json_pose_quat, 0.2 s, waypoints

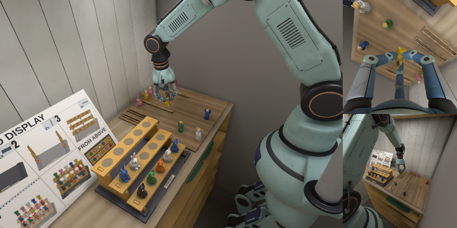R 506 19 162, -9 -11 -99, 100 1 -9, 15, tips 0 -15 145, 14 8 146, -14 8 146. Base. Camera 118 630 643, 40 -67 -62, -86 -51 0
{"arm": {"position": [0.506, 0.019, 0.162], "rotation": [0.005, 0.699, 0.712, -0.070], "gripper": 0.015, "thumb": [0.000, -0.015, 0.145], "index": [0.014, 0.008, 0.146], "middle": [-0.014, 0.008, 0.146]}, "base": [0.000, 0.000, 0.000]}

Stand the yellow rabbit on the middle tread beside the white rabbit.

{"arm": {"position": [0.493, 0.070, 0.174], "rotation": [0.002, 0.699, 0.712, -0.069], "gripper": 0.000, "thumb": [0.000, -0.010, 0.143], "index": [0.004, 0.004, 0.141], "middle": [-0.004, 0.004, 0.142]}}
